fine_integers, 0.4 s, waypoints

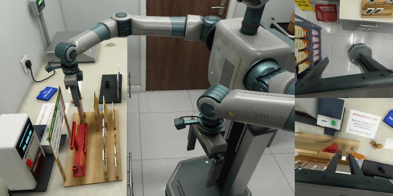R 744 -185 181, 0 0 -100, -14 -99 0, 38. L 385 354 284, 0 0 -100, 0 -100 0, 128. Base. Camera 674 746 937, -21 -73 -64, -96 27 1
74365,-18467,18104,-31298,2183,25,3788,38495,35381,28449,31398,18,-18,12800,0,0,0

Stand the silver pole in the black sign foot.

74335,-18494,18020,-31300,2183,25,0,38510,35405,28436,31406,19,-3,12800,-1,9,3
